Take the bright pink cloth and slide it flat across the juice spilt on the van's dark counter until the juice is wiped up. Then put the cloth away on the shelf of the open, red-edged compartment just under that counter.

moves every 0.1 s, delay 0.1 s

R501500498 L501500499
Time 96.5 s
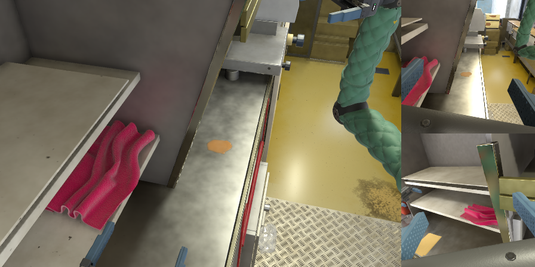C540 R563579457406507468467494594110e633694511 L476625337524507597594522475110e501706200

R498511499500501499500
R494527501501502497500
R491540502501502495500
R490543502501502495500 L501500498
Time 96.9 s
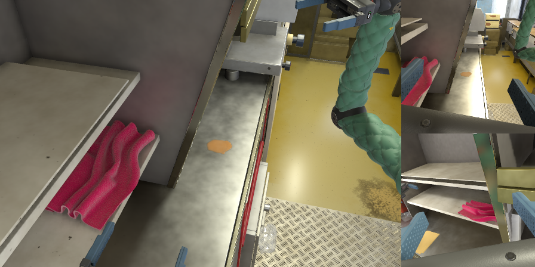C540 R561587457405510469469494595110e632698510 L476625337524507597594522475110e501706200

R490545502501502494500
R489548502501502494500e495538485
R488551503501503493500
R486553502501503493500 L501501499
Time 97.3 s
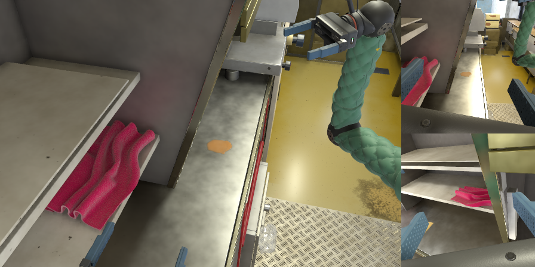C540 R556606459406517472471496596110e630713505 L476625337524507597594522475110e501706200

R486552501501503493500
R484552500501503493500
R483548498501503493500
R480545494502503494500e505526486
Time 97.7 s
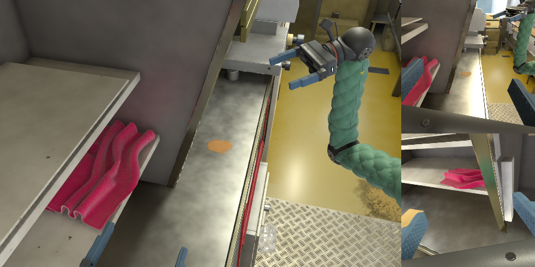C540 R549627460407527476475498597110e632730498 L476625337524507597594522475110e501706200

R476541489502502494500e502520489
R471539485501502494500 L501500499
R468535482501502494500
R465532479501501494500
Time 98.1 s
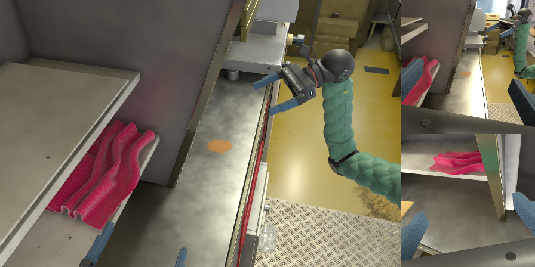C540 R538644456409535480478498597110e634738493 L476625337524507597594522475110e501706200

R464529477501501495500
R462528475501501495500e483499498
R462528475501501495500e477499496
R461527475501501495500e474499496
